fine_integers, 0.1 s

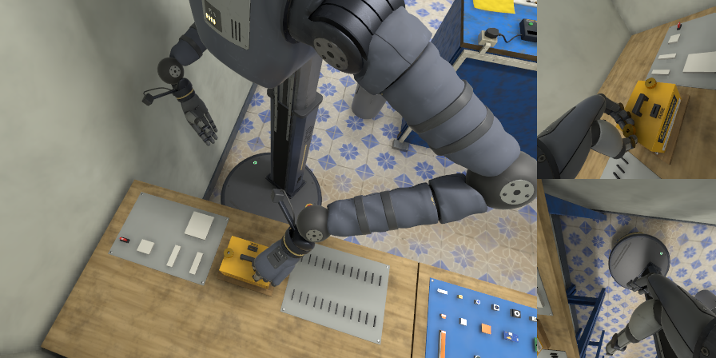R 174 -112 71, 9 92 -37, -8 -36 -93, 96, tips 15 -12 123, 21 106 124, 4 106 125, -13 107 122, -28 104 102. L 341 308 102, 0 1 -100, -98 20 0, 16, tips 16 -30 124, 24 -61 125, 6 -61 125, -10 -41 57, -21 -41 52. Base. Camera 424 392 847, -31 -30 -90, -68 73 -1
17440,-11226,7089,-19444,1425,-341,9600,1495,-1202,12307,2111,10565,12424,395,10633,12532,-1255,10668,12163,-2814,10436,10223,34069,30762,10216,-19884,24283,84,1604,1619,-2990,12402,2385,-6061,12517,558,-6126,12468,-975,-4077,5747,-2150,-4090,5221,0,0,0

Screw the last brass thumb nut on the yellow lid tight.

17454,-11238,7084,-19447,1429,-336,9600,1492,-1200,12307,2112,10562,12425,393,10631,12533,-1256,10666,12164,-2815,10434,10224,34196,30952,10305,-18496,25374,-41,145,1425,-4429,12034,2273,-5440,12325,619,-5580,12313,-985,-4090,5738,-2142,-4168,5140,-7,3,2
